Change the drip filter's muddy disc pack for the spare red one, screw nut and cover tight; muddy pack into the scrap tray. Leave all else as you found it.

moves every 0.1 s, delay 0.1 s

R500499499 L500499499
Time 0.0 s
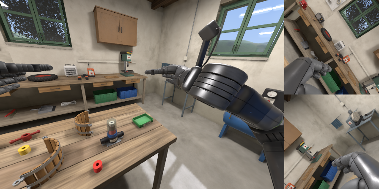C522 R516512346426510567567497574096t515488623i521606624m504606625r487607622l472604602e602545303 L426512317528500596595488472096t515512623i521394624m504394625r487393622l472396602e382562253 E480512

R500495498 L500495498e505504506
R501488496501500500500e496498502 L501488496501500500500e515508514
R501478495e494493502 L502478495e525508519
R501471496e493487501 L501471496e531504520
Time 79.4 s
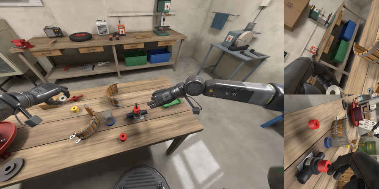C546 R516605332480583551410504457052t515513624i524580625m507580625r490540566l479539559e616550289 L402588331482588545455533417022t515474624i524436625m506436625r490457556l478458551e361558221 E496542

R450499449498482500500
R450500450498482501500
R450503450498482501500
R450506452498482502500
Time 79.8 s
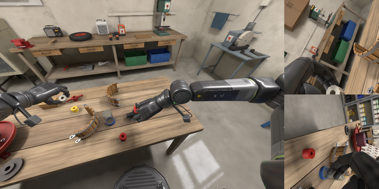C546 R496605313469584543422503437052t515513624i524580625m507580625r490540566l478539559e604547300 L402588331482588545455533417022t515474624i524436625m506436625r490457556l478458551e361558221 E496542

R452513455498483502500e453507530
R458528468499486502500e454515526
R468542482499491501500
R480545495499495501500
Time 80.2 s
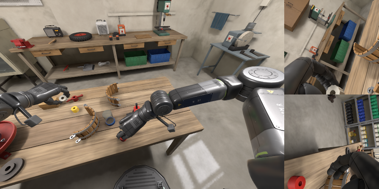C546 R479615300460585535435501424052t515513624i524580625m507580625r490540566l478539560e587552311 L402588331482588545455533417022t515474624i524436625m506436625r490457556l478458551e362558221 E496542

R490535502
R497519503
R500507501
hold
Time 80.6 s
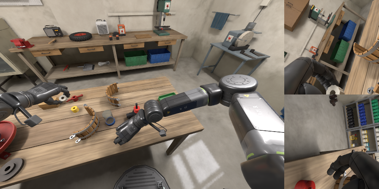C546 R476624300459585534436500423052t515513624i524580625m507580625r490540566l478539560e583559312 L402588331482588545454533417022t515474624i524436625m506436625r490457556l478458551e361558221 E496542

hold
Lt501480494i498511497
hold
hold
R502499501 Lt500486496i499509497m500505498
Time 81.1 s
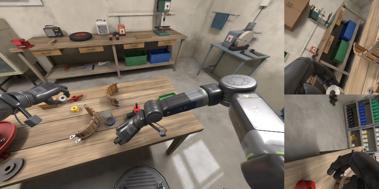C546 R476624300459585534436500423052t515513624i524580625m507580625r490540566l478539560e583559312 L402588331482588545455533417023t515473624i524436626m506436625r490457556l478458551e361558221 E496542

hold
hold
Lt502485497i498508498
hold
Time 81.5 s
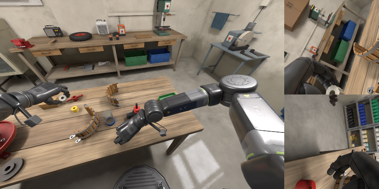C546 R477624300459585534436500423052t515513624i524580625m507580625r490540566l478539560e583559312 L402588331482588545455533417023t513474624i525437625m507435625r490457556l478458551e361558221 E496542

R500501500t500501500
R498510501i500499500m500499500
R495520503
R493531505e487517503
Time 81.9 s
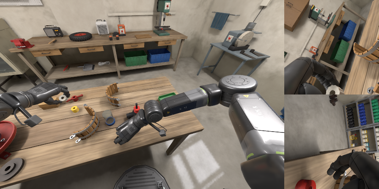C546 R476625301459585534436500423051t515514624i524580625m507580625r490540566l478539560e583560312 L402588331482588545455533417023t514473624i524436626m507435625r490457556l478458551e361558221 E496542

R492534506 Lt503485496m499507498
R494533504
R497525502
R500514500
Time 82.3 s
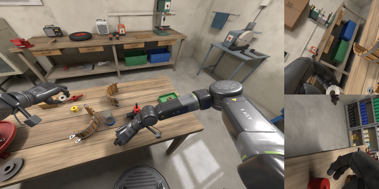C546 R473637302459585534436500423050t515514624i524579625m507579625r490540566l478539560e579567313 L402588331482588545455533417023t515473624i524436626m506435625r490457556l478458551e361558221 E496542

hold
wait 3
Rt500503500i500497500m500498500
Rt500505500i500495500m500495500
Ri500495500
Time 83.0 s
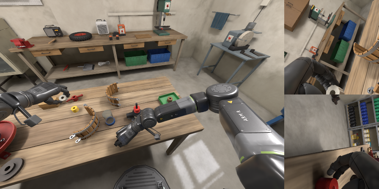C546 R473641303459585534436500423048t515515624i524578625m506578625r490540566l478539560e578570312 L402588331482588545455533417023t515473624i524436626m506435625r490457556l478458551e361558221 E496542

Rt500504500i500495500m500495500
R501500500t500504500i500495500m500496500
Rt500504500i500495500m500496500
Rt500504500i500495500m500496500
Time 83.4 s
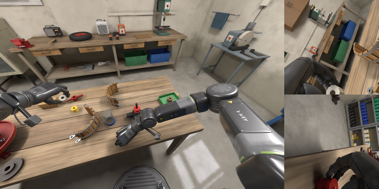C546 R473641303459585534436500423038t515520624i524572625m506573625r490540566l478539560e578570312 L402588331482588545455533417023t515473624i524436626m506435625r490457556l478458551e361558221 E496542

Rt500499500i500501500m500495500
Rt500505499i499498499m500499499
Rt501512498i499495499m500497499r500500497l501500498
Rt502517496i499493498m500495498
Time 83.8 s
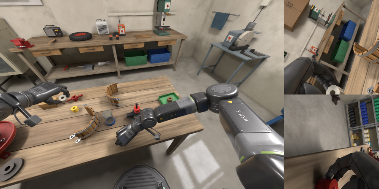C546 R473641303459585534436500423036t515519625i524570625m506570625r490540566l478539560e578570312 L402588331482588545455533417023t515473624i524436626m506435625r490457556l478458551e361558221 E496542

Ri499493499r500500497l501500497
R501497500t501515497i499492499m499493498r500500497
R502487499t501515497i499491498r500500497l500500498
R503474498m500492498r500500497l500500498
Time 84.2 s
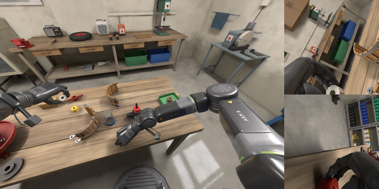C546 R473641303459585534436500423033t515522624i524570625m506571625r490540563l479540557e578570312 L402588331482588545455533417023t515473624i524436626m506435625r490457556l478458551e361558221 E496542

R504459497t501516497r500500497l500500498e507473502
R504448497l500501498e508466501
R505442498t501517496r500501497l500501498e510462500
R506440500500501500500t501518496l500501498
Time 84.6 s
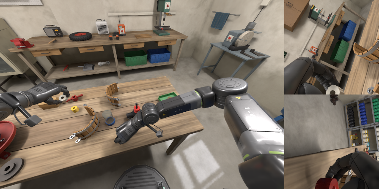C546 R474628302459585534436500423033t515522624i524569625m507570625r490540559l479540554e580561313 L402588331482588545455533417023t515473624i524436626m506435625r490457556l478458551e361558221 E496542

R511444510500504500500
R514448523500507500500
R519462539500510500500r500501499l500501499
R522473551499513500500
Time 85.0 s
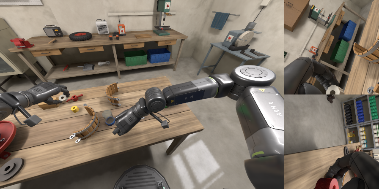C546 R478605307461585537432500427033t515522624i524569625m507570625r490541557l478541552e589548310 L402588331482588545455533417023t515473624i524436626m506435625r490457556l478458551e361558221 E496542

R524482560500515500500
R524487561500515500500r499501499
R523495557501514500500
R520503550500513500500
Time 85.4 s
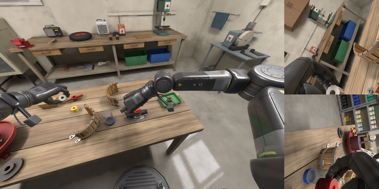C546 R486599326467585542421500439033t515522624i524569625m507570625r490542556l478542551e594548307 L402588330482588545454533417023t515473624i524436626m506435625r490457556l478458551e361558221 E496542

R514513533501509500500
R507518517
R503515505
hold
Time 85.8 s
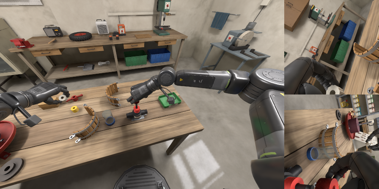C546 R492602340473585546414500449033t515522624i524569625m507570625r490542556l478542551e596550306 L402588330482588545455533417023t515473624i524436626m506435625r490457556l478458551e361558221 E496542

R501500499
hold
hold
hold
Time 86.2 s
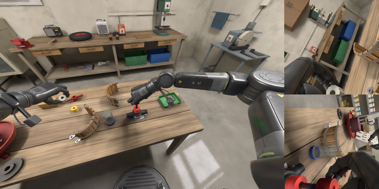C546 R492604340473584546414500449033t515522624i524569625m507570625r490542556l478542551e596551306 L402588330482588545455533417023t515473624i524436626m506435625r490457556l478458551e361558221 E496542

hold
R501499499
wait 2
R501504499t503517496m499492497r500501500
R501509498
R501515498e498503501
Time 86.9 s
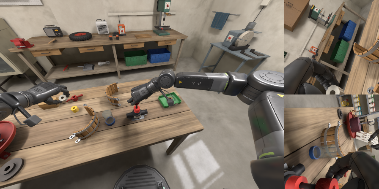C546 R492605340473584546414500449033t515522624i524569625m506570625r490543556l478542551e596551306 L402588330482588545455533417023t515473624i524436626m506435625r490457556l478458551e361558221 E496542

R501516499
R501520500
R501522500
R501521499
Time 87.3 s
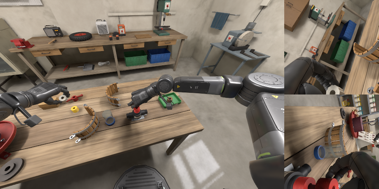C546 R492612340473584546414500449033t516522624i524570625m506570625r490543556l478542551e595554306 L402588331482588545454533417023t515473624i524436626m506435625r490457556l478458551e361558221 E496542

R501516499t500518496m500493498 Li498509497m501506498
R501508499
hold
R501500500
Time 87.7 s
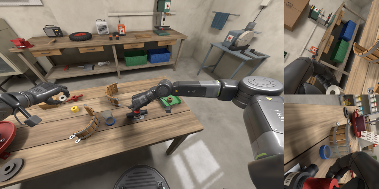C546 R492618340473584546414500449033t515522624i524569625m506570625r490543556l478542551e595557307 L402588331482588545454533417023t515474624i524436626m507435626r490457556l478458551e361558221 E496542

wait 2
Rt501509498i500496499m500496499
Rt501500500i500500501m500499500
Rt500499500i500501500m500501500
Rt500499500i500502500m500502500 L503499500
